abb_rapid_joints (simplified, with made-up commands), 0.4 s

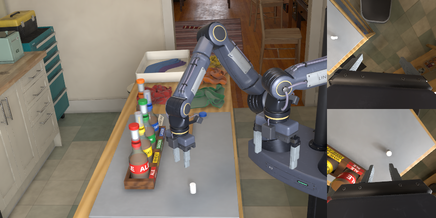R joints 14 26 11 103 -32 55 16, 453 -273 1005, 0 -1 -100, 1 100 -1, 44. L joints -23 18 3 88 -19 83 30, 429 120 1189, 0 0 -100, 0 100 0, 110. Torso joints 586. Base. Camera 1246 708 1829, -54 -72 -43, -77 63 -9
T_ROB_R: MoveAbsJ [13.7,26.2,11.2,102.6,-31.6,54.6,15.9], v10, fine, tool0;
T_ROB_R: g_MoveTo 44.1;
T_ROB_L: MoveAbsJ [-22.7,18.3,2.9,88.3,-19.1,82.8,29.5], v10, fine, tool0;
T_ROB_L: g_MoveTo 110.0;
Set_torso [585.5];
Set_base [0.0,0.0,0.0];

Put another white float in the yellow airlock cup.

T_ROB_R: MoveAbsJ [10.1,32.8,7.7,109.2,-37.2,43.0,25.2], v200, fine, tool0;
T_ROB_L: MoveAbsJ [-22.7,18.3,2.9,88.4,-19.1,82.8,29.6], v10, fine, tool0;
Set_base [0.1,0.1,0.0];
